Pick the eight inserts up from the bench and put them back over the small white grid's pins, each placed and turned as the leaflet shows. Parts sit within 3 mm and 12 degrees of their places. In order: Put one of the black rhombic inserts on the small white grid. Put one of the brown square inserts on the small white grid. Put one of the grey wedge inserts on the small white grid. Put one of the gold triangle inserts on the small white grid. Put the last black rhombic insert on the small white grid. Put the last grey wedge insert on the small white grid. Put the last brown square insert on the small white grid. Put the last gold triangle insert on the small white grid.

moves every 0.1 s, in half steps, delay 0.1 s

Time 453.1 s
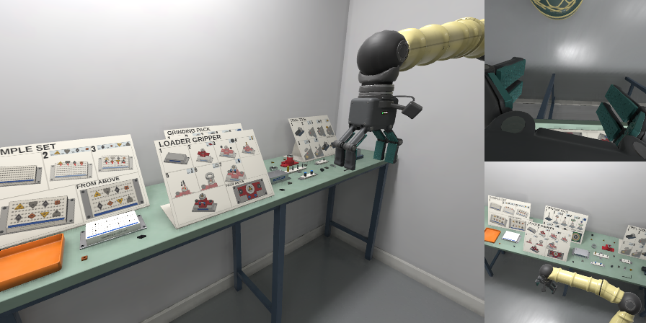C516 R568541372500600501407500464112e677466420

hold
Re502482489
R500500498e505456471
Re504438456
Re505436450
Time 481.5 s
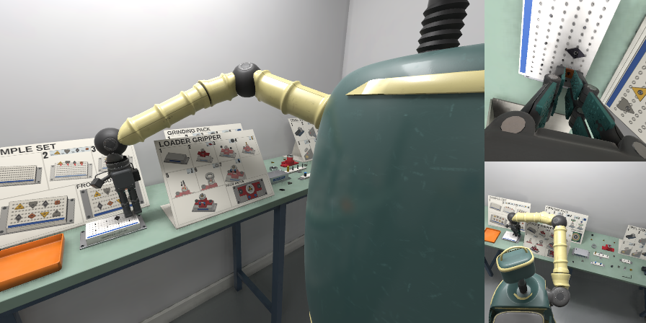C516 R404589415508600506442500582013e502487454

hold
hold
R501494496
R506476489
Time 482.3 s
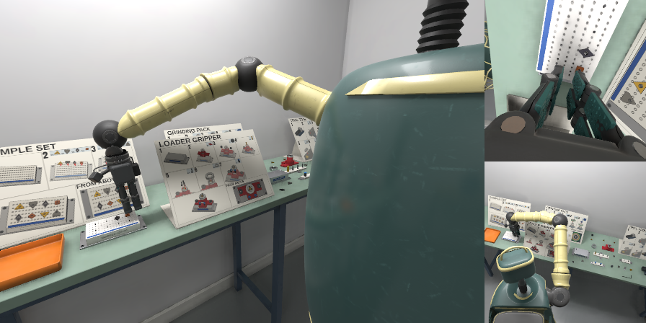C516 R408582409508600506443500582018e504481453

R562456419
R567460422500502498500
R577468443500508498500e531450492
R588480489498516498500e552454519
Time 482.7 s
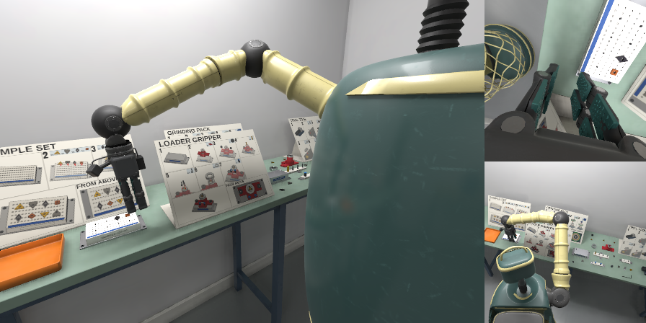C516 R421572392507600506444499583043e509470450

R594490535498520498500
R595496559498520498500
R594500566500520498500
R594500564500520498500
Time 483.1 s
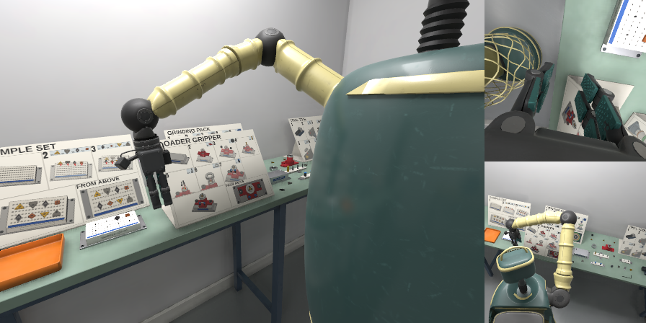C516 R443569398508600504456500590046e528460460

R592500564500520498500
R592500566500522498500
R592500566500522498500
R592500564500520498500
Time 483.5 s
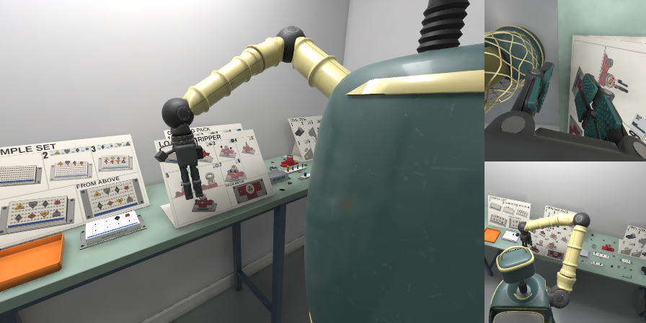C516 R463569411509600503471500596046e548456470

R592500564502520498500
R594500564502520498500
R594500564502522498500
R592500564500522498500
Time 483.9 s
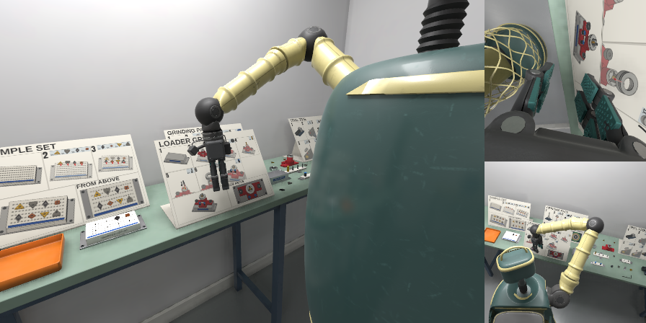C516 R480569423509600501483500599046e566455476

R592500566500520498500
R592500566502520498500
R592500566502520498500
R592500566502520498500
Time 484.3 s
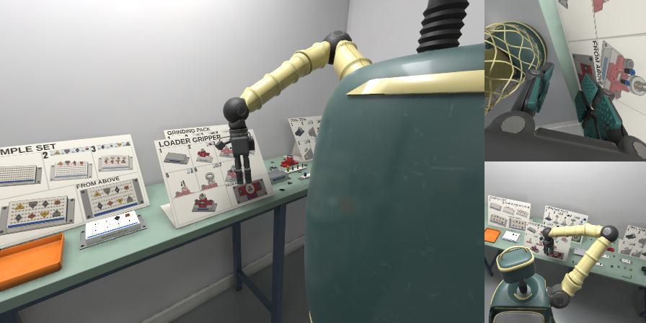C516 R503570438509600499501501600046e598459484

R592500566502520498500
R590502566502522498500
R588502569502522498500
R591502570502520498500
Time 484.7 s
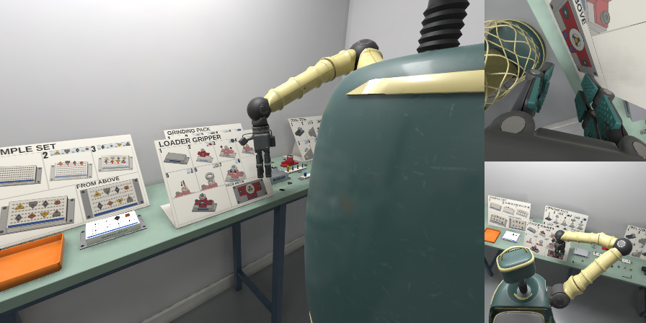C516 R523570452509600498516501599046e627469486

R589502571502520498500
R585502573502520498500
R582504576502520498500
R577508581502520498500
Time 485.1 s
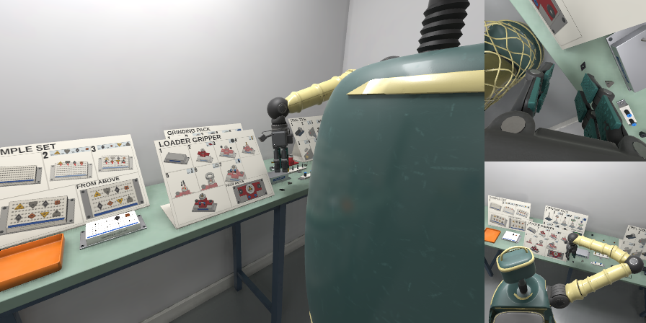C516 R539570465508600496529501596046e649482485

R567518585502520498500e584626494
R547536589501520496500e556638506
R529552580501520496500e528622509
R516564560502518498500e513578504
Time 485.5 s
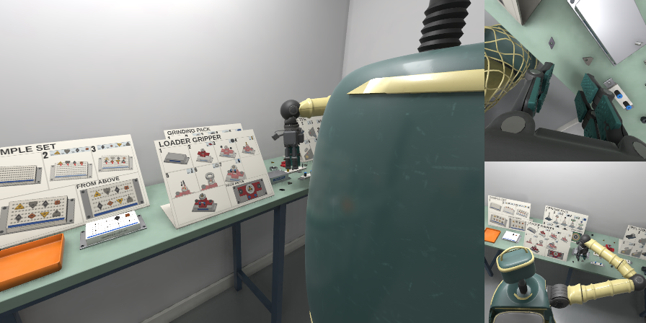C516 R553574483508600495543501590046e668511484

R509560537502514498500e503550504
R503546518
R501534506
R500516502502502500500
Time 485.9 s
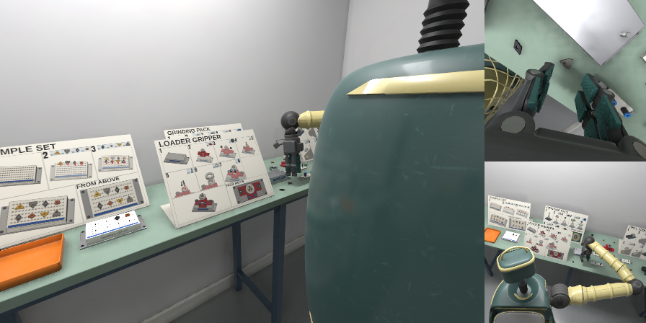C516 R556586492508599494552501586046e670523484

hold
hold
hold
hold
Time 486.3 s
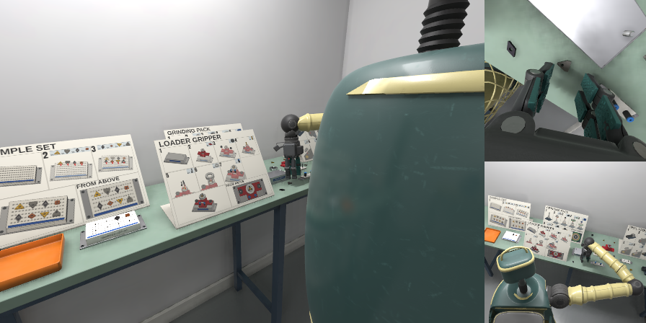C516 R556589492508599494552501585046e670524484

hold
hold
R498498498
hold
hold
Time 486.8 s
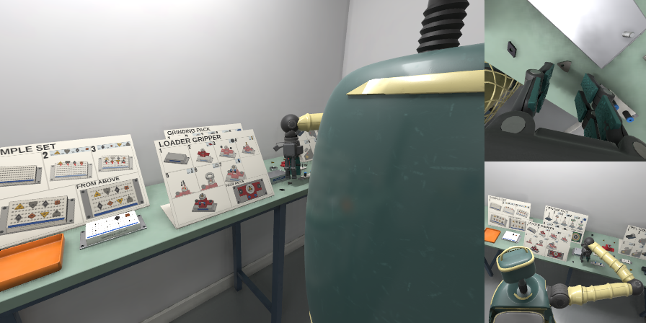C516 R556588492508599494552500585046e670524484

hold
R498518490500498500493
R497534482500496500500
R497534486
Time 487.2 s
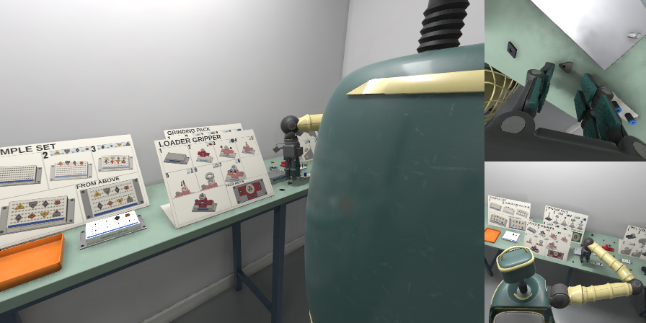C516 R555592491509599494551500586039e669524485

R499526494
R500520498
R500512500
R500504500
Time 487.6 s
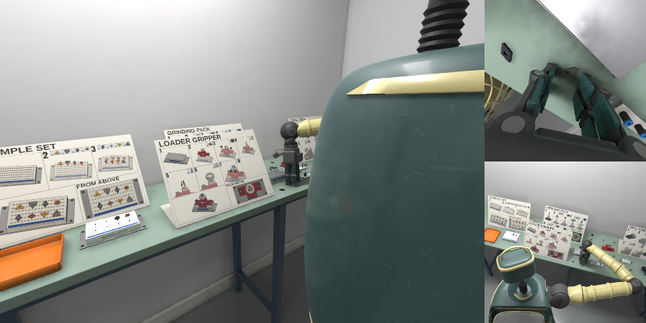C516 R555597490509599494551500586039e669524485

hold
R500502500500500500480
hold
hold
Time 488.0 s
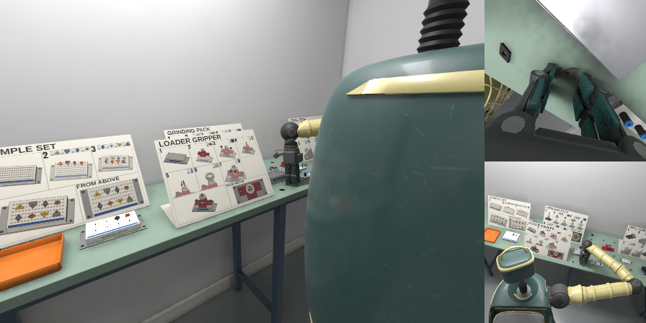C516 R555597490508600495551500586022e669524485

R497502496500500500500
R497498496
R497478496
R497452496500496500500
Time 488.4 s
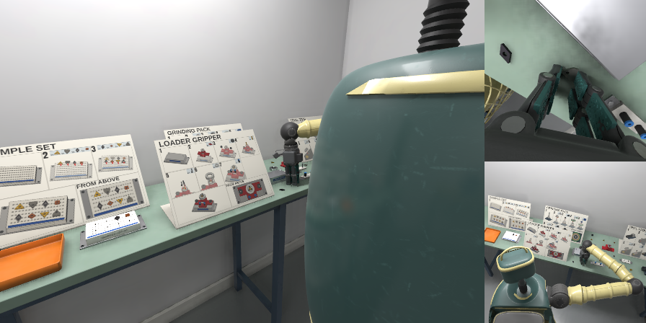C516 R555596490509600495551500586023e669524485

R493420495500490500500
R488398492500486498500
R484390489500486498500
R481390487498486498500
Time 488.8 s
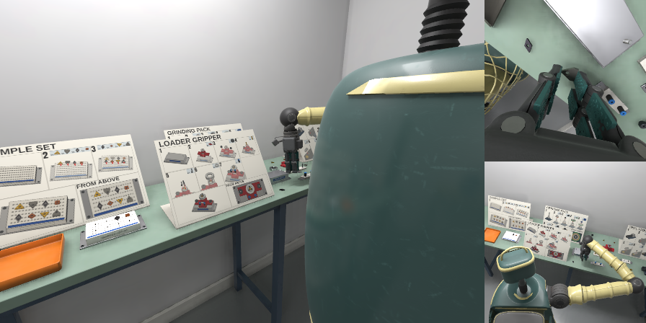C516 R553575489509600496543500590023e668517485

R474390482498484498500
R465398474500484498500
R444418462500484498500
R425440449500484498500e422394509
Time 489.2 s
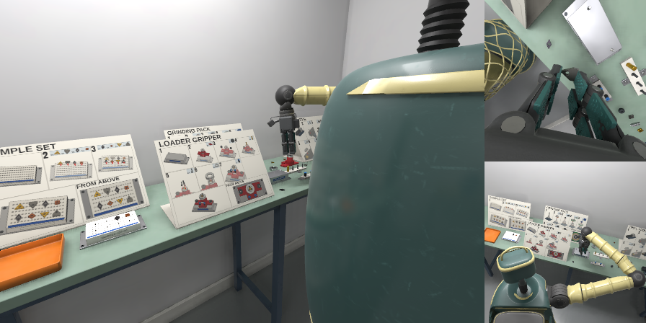C516 R545554484510599497532500595023e659498486

R413462441500484498500
R408480436498484500500
R406490434498484500500
R406494434498484500500
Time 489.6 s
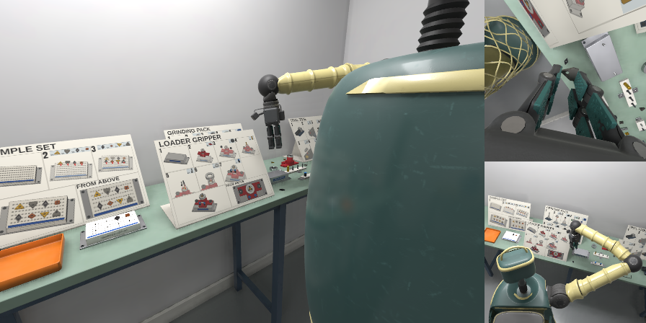C516 R526548471513599498520499598023e637476487

R406496434498484500500
R406496434498486502500
R406498434498486502500e389458493
R406498434498484500500e386466491
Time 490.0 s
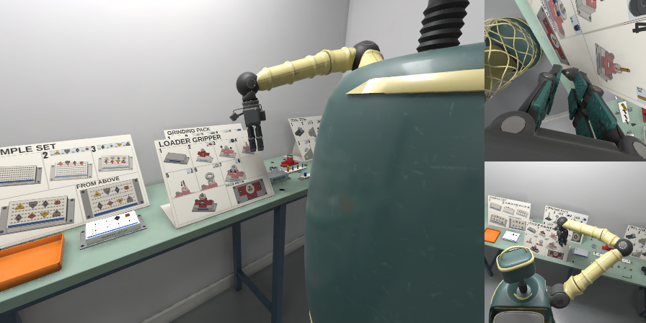C516 R506547457514599499509500600023e611463486

R406498436498484500500
R406500436498484500500
R408500434500484502500
R406500436500484502500
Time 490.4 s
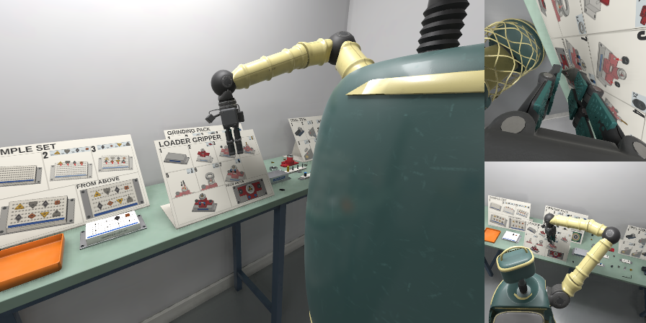C516 R486547443515599501497500600023e586456481

R406500436498486500500
R406500436498486500500
R408500436500484500500
R408500436500484500500
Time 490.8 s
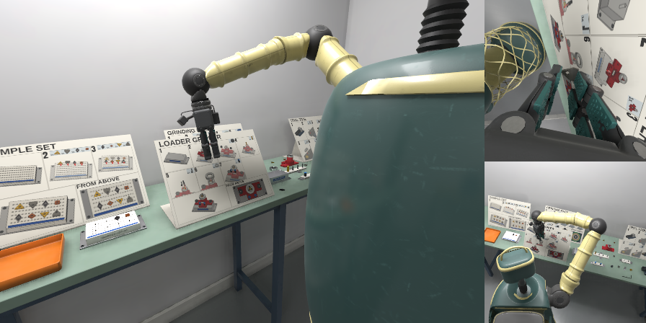C516 R468547432515599502487500599023e567454476

R406500436500484502500
R406500436500484502500
R408500436500484500500
R408502436500484500500
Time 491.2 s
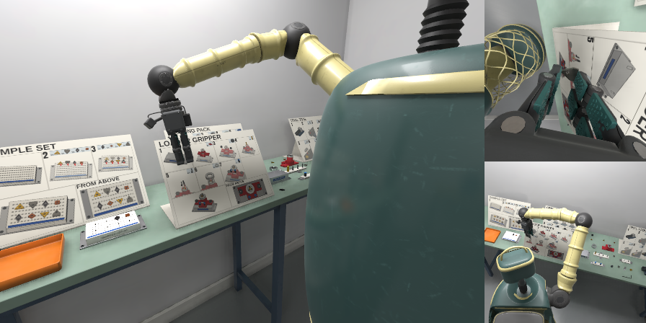C516 R448547418516599504475500597023e545454466

R406500436500484502500
R407500438500486502500
R407500438500486500500
R407502438500484500500
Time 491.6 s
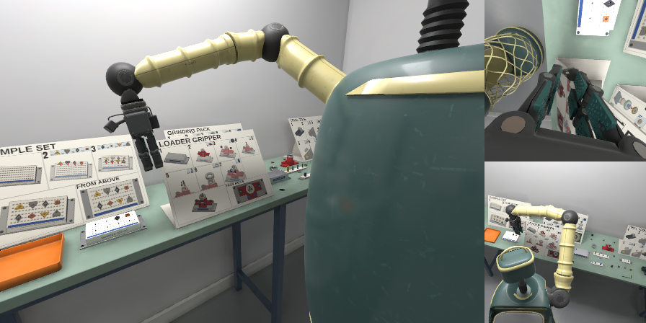C516 R425547403516598506463500593023e519460451

R407504438500484502500
R408508446500484502500
R414528474500484502500
R422552507500484502500
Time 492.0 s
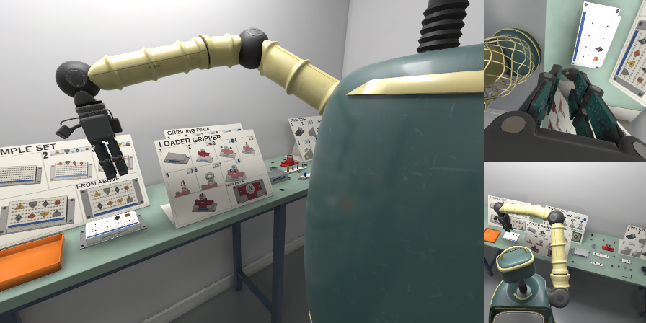C516 R406549392516598508451501587023e502468438

R440576536500484500500
R456588549500486502500
R467596551502492502500
R470596546502496502500
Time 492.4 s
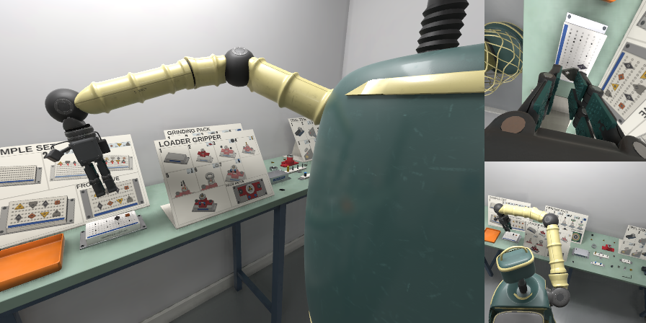C516 R396564399516598509443501582023e495479438

R477590537
R483578528
R491558518
R496540511
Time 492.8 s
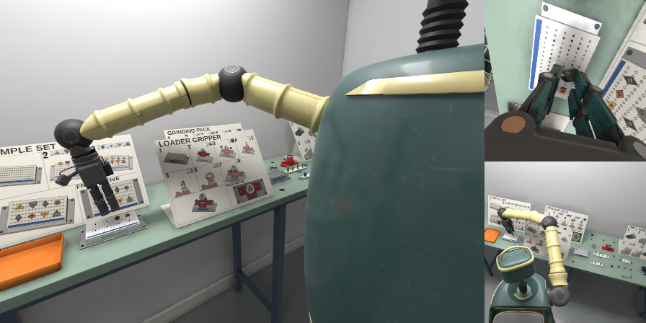C516 R391584406516598510443501582023e490493440

R499518504
R500506502
hold
hold
hold
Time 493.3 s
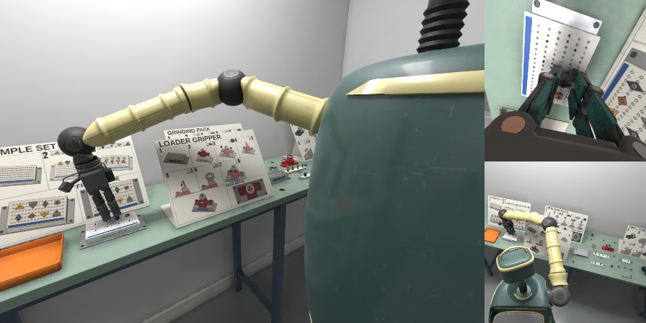C516 R391586407515598510443500582023e489494440

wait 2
R502500502e502494498
hold
R500498500
hold
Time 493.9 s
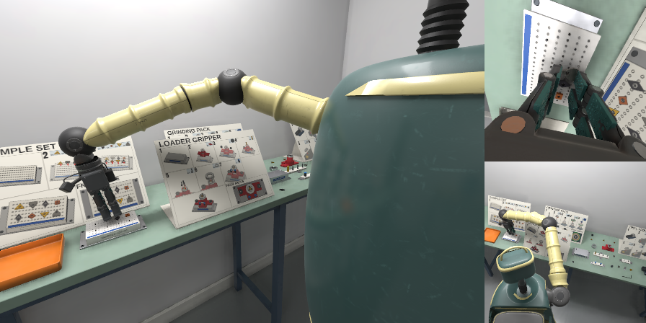C516 R391586407515598510443500582023e490493440

hold
R498504498
R498508498
R498508498500502500500
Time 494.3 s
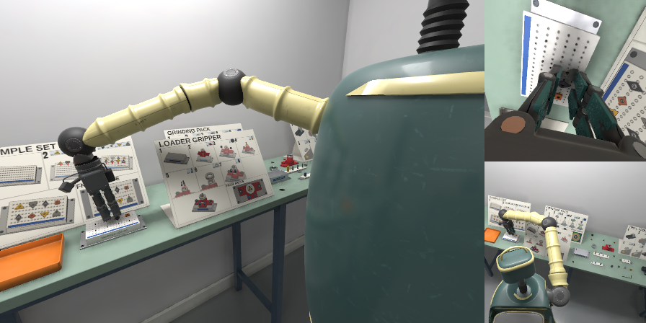C516 R391587407515598510443500582023e489494439

R498506498
R500508500
R502508500
hold
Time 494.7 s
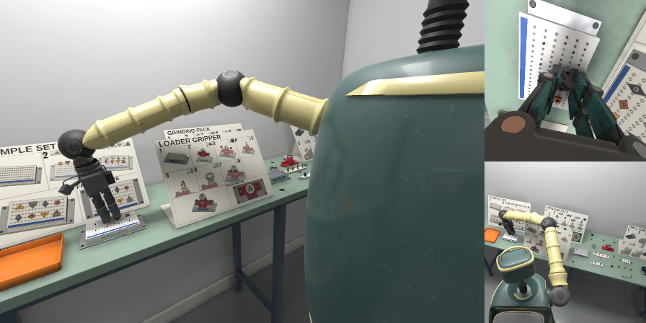C516 R390589407515598510443500582023e489495439

hold
R500502498500500500510
R500502500500500500505
hold
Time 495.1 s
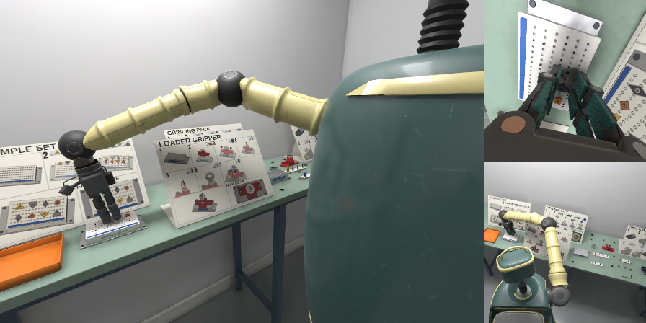C516 R390589407515598510443500582028e489495439

hold
R500498500
R498480502
R499454506500498500513
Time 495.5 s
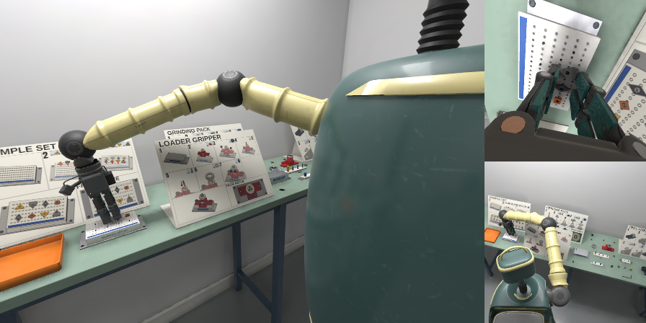C516 R390587407515598510443500582028e489494440

R499426518
R498408531
R494400542498498500500
R493404548
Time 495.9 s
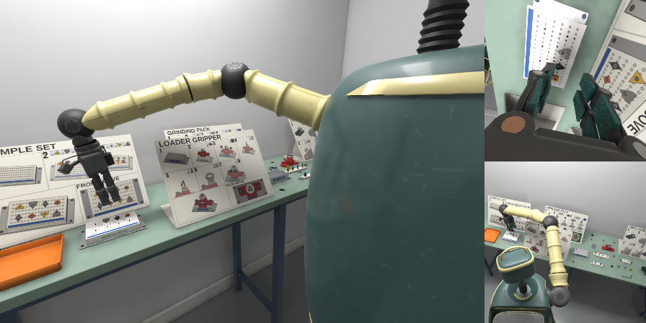C516 R390569413514598510442500582041e493487441

R495414560500498500500
R497424572
R512442583500498502500e532476531
R527462590e543476543
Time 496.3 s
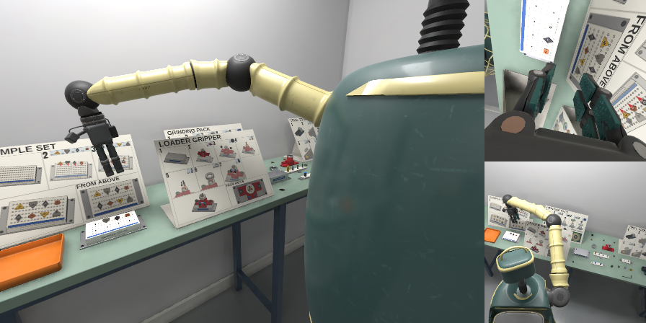C516 R390552428513599510441500581041e499481446

R544474593500498500500e553480555
R556482589e560480560
R567490583500498500500
R572494580498498500500
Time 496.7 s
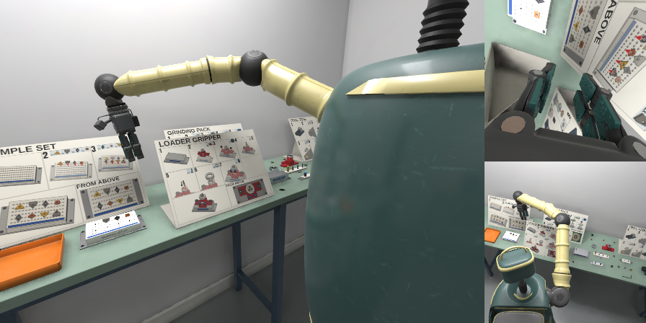C516 R402549447513599510440500580041e512477458

R576494577498498500500
R577494575500498500500
R581496570500498500500
R581496570
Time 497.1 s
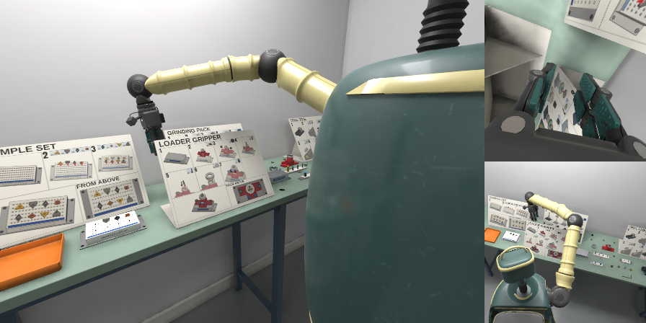C516 R419548463512599509438500579041e530474472

R583496570500498500500
R584498567
R584498566500498500500
R584496567
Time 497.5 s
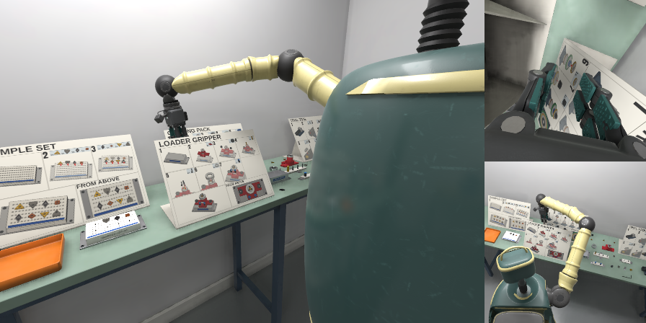C516 R437547478511599509437499578041e549473482

R584498566498498498500
R584498566
R586498565500498500500
R588498565
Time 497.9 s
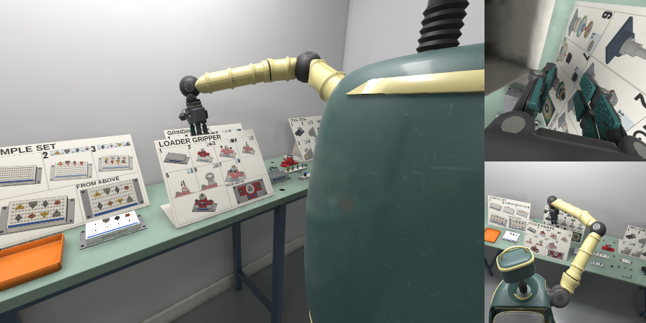C516 R454547491510599509436500577041e564473488

R587498563500498500500
R585498563
R585500563
R587498561500498500500
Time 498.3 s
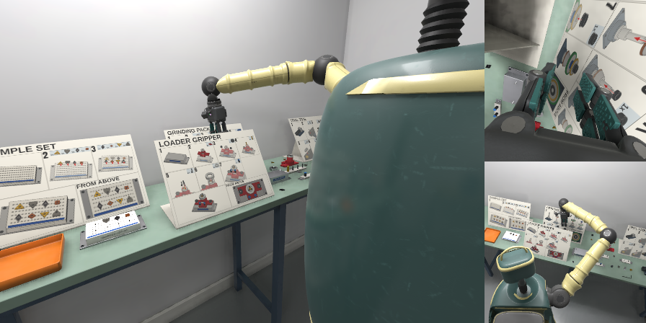C516 R473547504510599509435500576041e584476493

R589498560
R589500562498498500500
R587498561
R587498561500498498500
